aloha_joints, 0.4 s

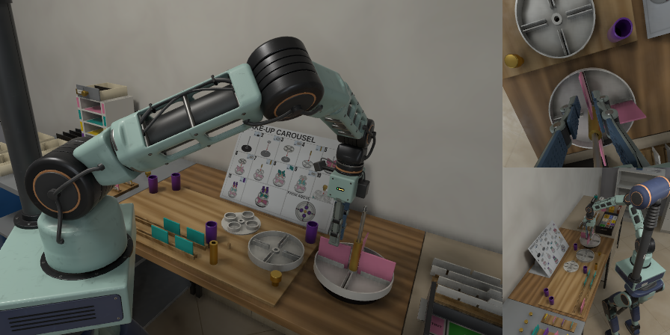R joints 20 59 51 84 -49 61 -92, 592 110 124, 0 1 -100, 72 70 0, 24. Torso joints 369. Base. Camera 159 -562 639, 25 88 -40, 97 -26 5
[0.352, 1.026, 0.896, 1.466, -0.858, 1.071, -1.613, 0.17, 0.369, 0.000, 0.000, 0.000]

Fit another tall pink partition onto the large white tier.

[0.334, 0.957, 0.889, 1.416, -0.770, 1.133, -1.437, 0.18, 0.369, 0.000, 0.000, 0.000]
